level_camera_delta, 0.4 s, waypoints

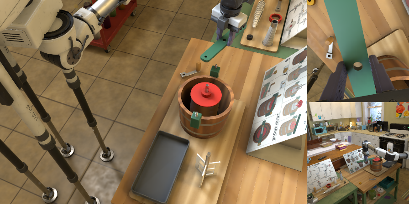R 219 737 809, 0 100 0, 72 0 -69, 36. Camera 987, -4 81 59, 100 5 0

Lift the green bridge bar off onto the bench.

R522587551500521499464
